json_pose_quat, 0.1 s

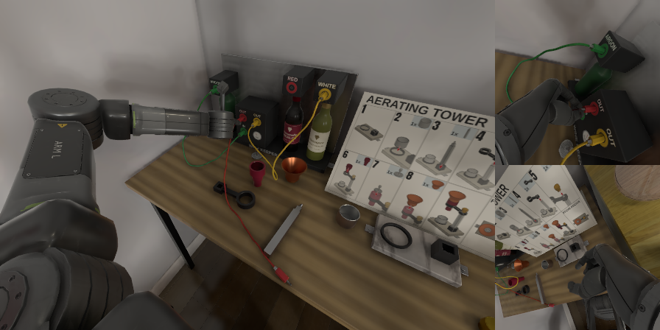R 431 -264 1052, -7 91 -42, 64 -28 -72, 17, tips 15 24 125, 15 70 125, 6 43 74, -10 41 66, -22 39 60. L 606 466 958, 87 -10 -49, 4 -97 26, 0, tips 14 -41 125, 16 -56 126, 7 -45 63, -10 -42 56, -22 -41 51. Base. Head 34 40. Camera 91 48 1357, 59 43 -68, 56 -83 -4
{"right": {"position": [0.431, -0.264, 1.052], "rotation": [0.517, -0.785, -0.303, -0.155], "gripper": 0.017, "thumb": [0.015, 0.024, 0.125], "index": [0.015, 0.070, 0.125], "middle": [0.006, 0.043, 0.074], "ring": [-0.010, 0.041, 0.066], "little": [-0.022, 0.039, 0.060]}, "left": {"position": [0.606, 0.466, 0.958], "rotation": [0.103, 0.858, 0.081, 0.497], "gripper": 0.000, "thumb": [0.014, -0.041, 0.125], "index": [0.016, -0.056, 0.126], "middle": [0.007, -0.045, 0.063], "ring": [-0.010, -0.042, 0.056], "little": [-0.022, -0.041, 0.051]}, "base": [0.000, 0.000, 0.000], "head": [0.599, 0.694]}

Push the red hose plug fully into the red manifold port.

{"right": {"position": [0.432, -0.264, 1.051], "rotation": [0.518, -0.785, -0.302, -0.153], "thumb": [0.015, 0.025, 0.125], "middle": [0.006, 0.044, 0.074], "ring": [-0.010, 0.041, 0.065]}, "left": {"position": [0.617, 0.464, 0.959], "rotation": [0.104, 0.857, 0.080, 0.498], "thumb": [0.017, -0.063, 0.116], "index": [0.020, -0.032, 0.116], "ring": [-0.010, -0.042, 0.057], "little": [-0.021, -0.041, 0.050]}, "head": [0.596, 0.694]}
